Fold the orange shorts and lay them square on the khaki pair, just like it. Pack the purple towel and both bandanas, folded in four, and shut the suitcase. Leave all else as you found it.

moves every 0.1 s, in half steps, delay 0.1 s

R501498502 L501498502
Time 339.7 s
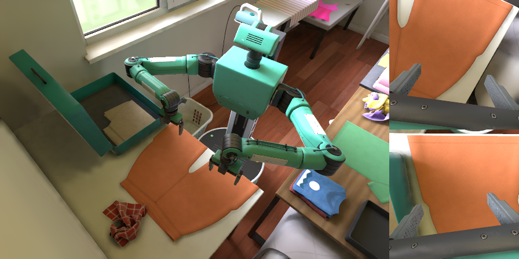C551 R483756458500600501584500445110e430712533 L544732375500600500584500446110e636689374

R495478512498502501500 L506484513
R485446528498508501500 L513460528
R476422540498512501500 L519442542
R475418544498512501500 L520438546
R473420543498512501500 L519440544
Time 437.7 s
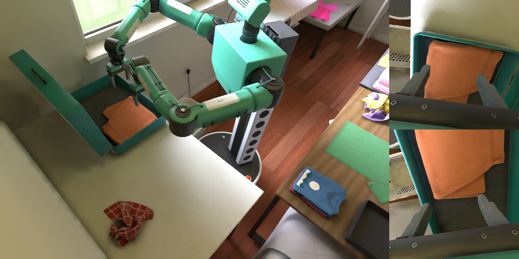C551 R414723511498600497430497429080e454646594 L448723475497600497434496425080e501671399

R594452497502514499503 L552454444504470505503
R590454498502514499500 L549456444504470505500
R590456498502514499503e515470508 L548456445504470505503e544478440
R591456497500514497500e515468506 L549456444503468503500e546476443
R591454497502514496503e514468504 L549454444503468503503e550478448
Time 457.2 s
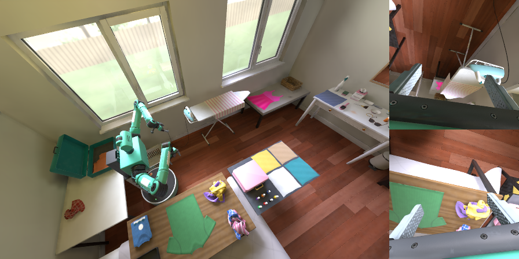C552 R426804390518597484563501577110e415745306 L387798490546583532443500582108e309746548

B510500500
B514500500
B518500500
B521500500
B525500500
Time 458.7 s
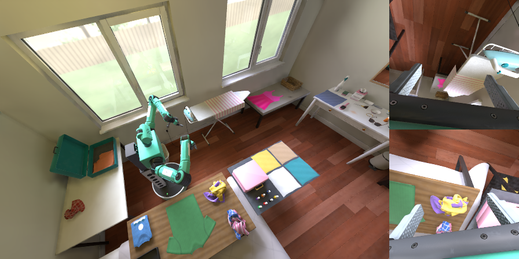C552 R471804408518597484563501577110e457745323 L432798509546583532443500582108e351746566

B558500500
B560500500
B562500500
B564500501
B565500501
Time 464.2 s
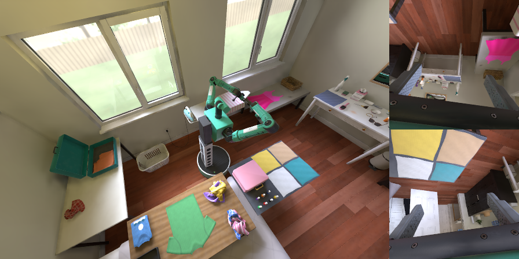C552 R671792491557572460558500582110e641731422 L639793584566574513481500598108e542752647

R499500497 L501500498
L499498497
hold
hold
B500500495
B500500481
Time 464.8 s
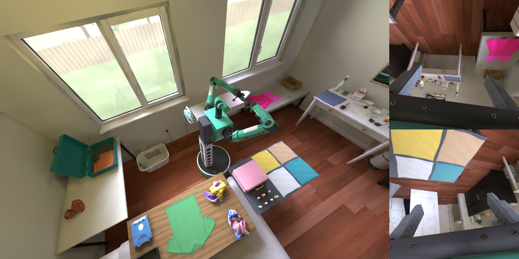C552 R671793490557572460558500582110e642731422 L640793584566574513481500598108e542752647

B500500462
B500500448
B500500445
B500500451
B500500466
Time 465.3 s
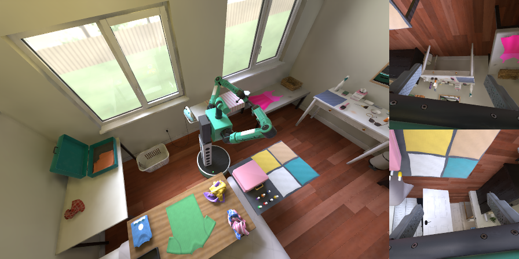C552 R669793474552572454567500574110e631731407 L649793571567574505493500600108e563752644

B500500484
hold
R498498503 B500500498
B500500496
B500500494
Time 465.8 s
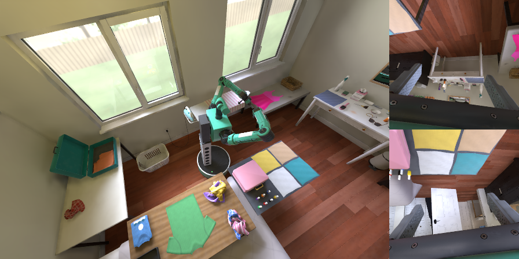C552 R667792463548572450573500568110e625731401 L655793561567574499501500600108e572752641

B500500493
B500500491
B500500489
B500500487
B500500486
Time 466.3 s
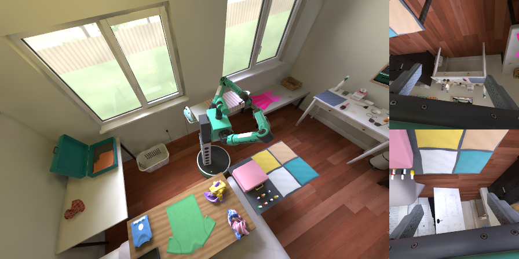C552 R666793459546572448575500566110e622731398 L657793557567574497504500600108e576752640

B500500486
B500500485
B500500484
B500500482
B500500482
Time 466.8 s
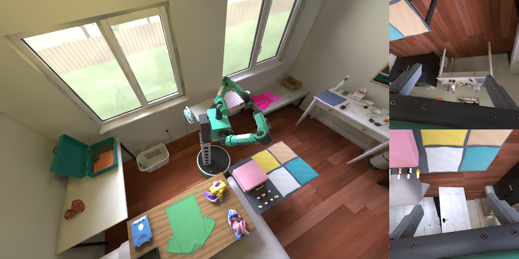C552 R664793451543572446578500562110e617731394 L660793550567574494509500600108e584752637

B500500482
B500500482
B500500481
B500500482
B500500482
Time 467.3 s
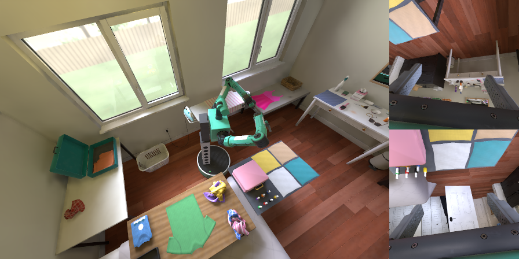C552 R661793444540572443582500557110e610731388 L663793542566574490515500599108e594752633

B500500483
B500500483
B500500485
B500500486
B500500487
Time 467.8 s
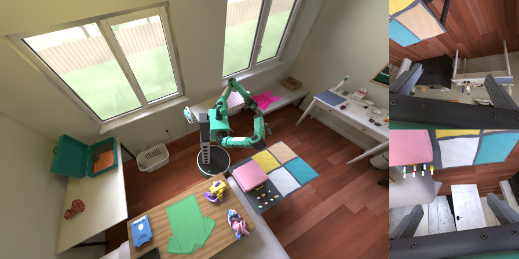C552 R657793435536572441586500551110e603731384 L666793533565574485522500598108e602752629

B500500487
B500500489
B500500491
B500500493
B500500494
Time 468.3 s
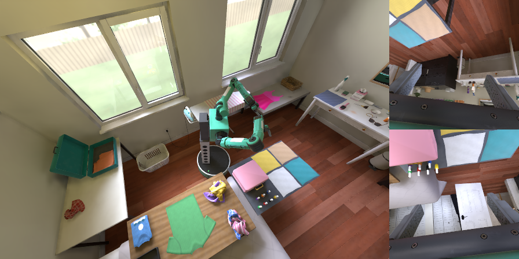C552 R655793429533572439588500548110e598731381 L668793527564574483526500596108e607752626

B500500496
B500500497
hold
hold
B500500499
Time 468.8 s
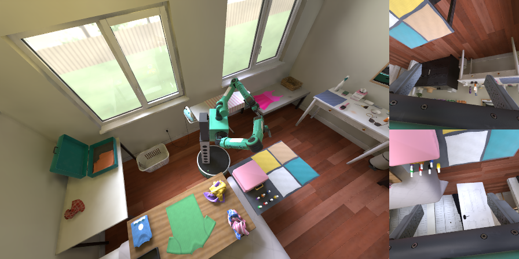C552 R654793428532572439589500547110e596731380 L668793525564574482528500596108e609752625

hold
B500500498
B500500497
B500500496
B500500496
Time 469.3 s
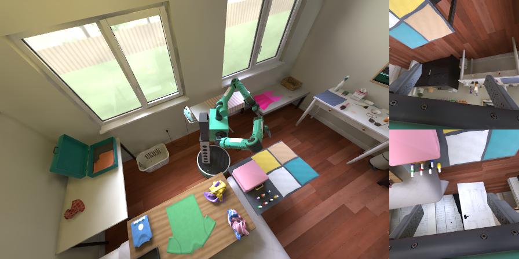C552 R653793427532572438589500546110e596731379 L668793524564574481528500596108e610752625

B500500495
B500500495
B500500494
B500500494
B500500493
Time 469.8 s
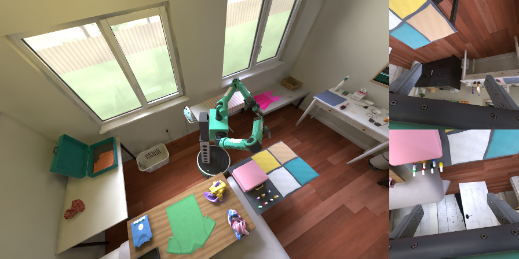C552 R652793424531572438590500544110e594731378 L669793522564574480530500595108e612752623

B500500493
B500500493
B500500493
B500500492
B500500491
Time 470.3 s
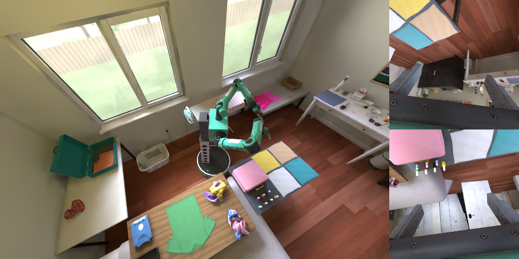C552 R650793421529572437591500542110e591731377 L669793518563574478533500595108e616752621

B500500491
B500500491
B500500491
B500500491
B500500491
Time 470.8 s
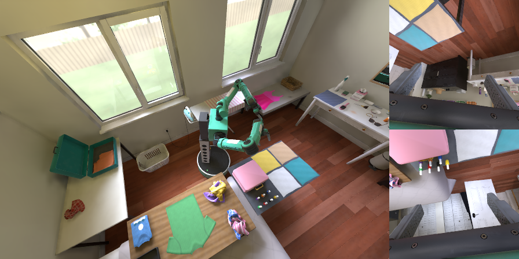C552 R647793417527572436592500539110e587731375 L670793513562574476536500593108e620752618

B500500491
B500500490
B500500490
B500500491
B500500492
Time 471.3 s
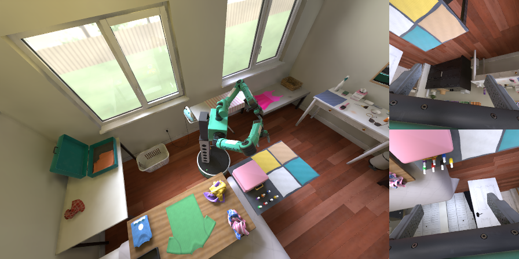C552 R645793413525572435593500536110e582731373 L670793509562574474539500592108e624752615

B500500491
B500500491
B500500492
B500500492
B500500492
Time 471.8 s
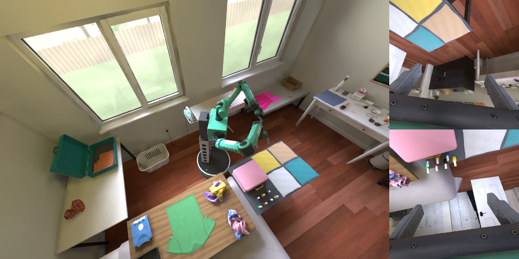C552 R642793410523572435594500533110e579731371 L671793504561574472542500591108e627752612

B500500492
B500500493
B500500494
B500500494
B500500494
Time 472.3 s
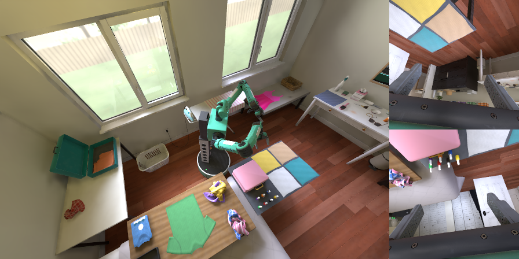C552 R640793407521572434595500530110e575731370 L671793501560574471544500590108e631752609

B500500495
B500500496
B500500496
B500500497
B500500497
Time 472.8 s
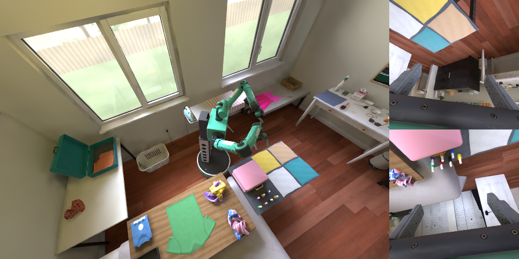C552 R638793405520572434596500529110e573731369 L671793498559574470546500589108e633752608

hold
B500500498
hold
B500500498
B500500494
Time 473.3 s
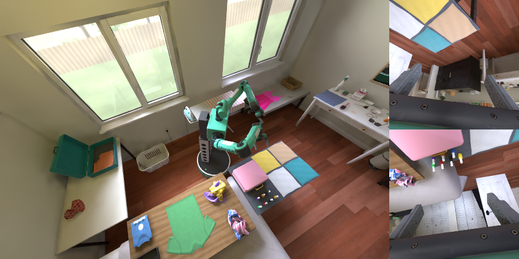C552 R638793405520572433596500528110e572731369 L671793497559574469546500589108e633752607

B500500486
B500500477
B500500468
B500500460
B500500452
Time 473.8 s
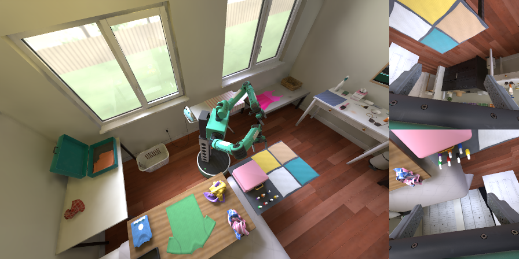C552 R630793397514572432598500520110e564731367 L671793487557574465553500585108e640752600

B500500445
B500500439
B500500433
B500500427
B500500423
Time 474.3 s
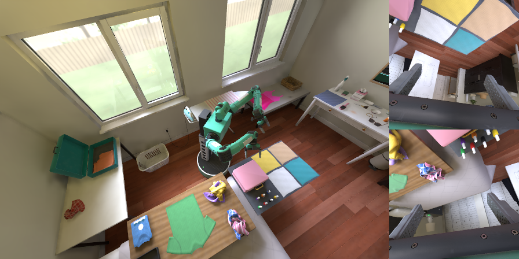C552 R610793380501572431600500501110e537731363 L667793460549574454568500573108e659752576

B500500419
B500500417
B500500415
B500500414
B500500414
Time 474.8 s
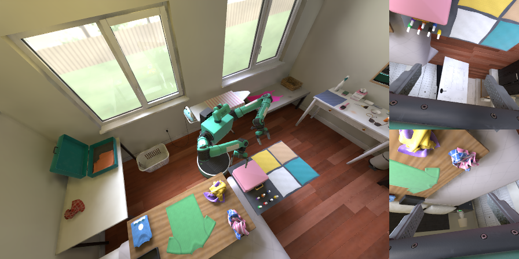C552 R572793361481572433596500472110e498731367 L650793422534574442586500550108e677752535

B500500415
B500500418
B500500421
B500500425
B500500429
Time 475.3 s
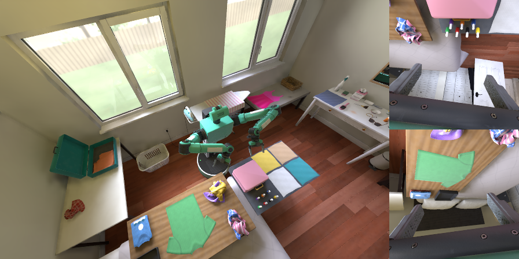C552 R530793355462572442583500445110e460731382 L622793389515574435598500522108e682752489

B500500435
B500500441
B500500448
B500500455
B500500463
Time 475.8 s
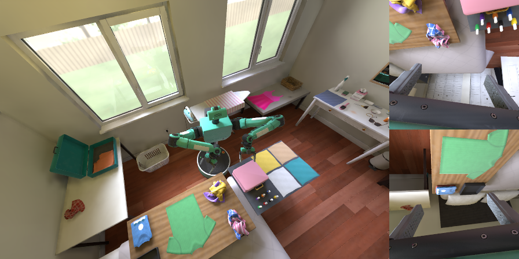C552 R495793360449572453567500426110e436731402 L594793370498574433600500497108e676752454

B500500471
B500500480
B500500489
hold
hold
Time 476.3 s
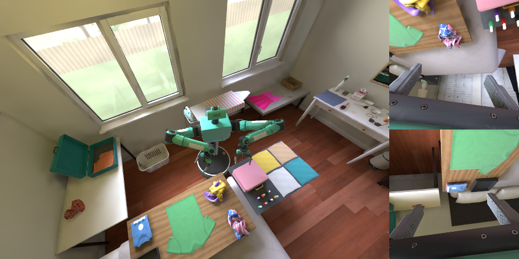C552 R485793363445572457561500421110e428731411 L583793366493574434599500489108e672752441

hold
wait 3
B500500498
B500500495
B500500493
B500500491
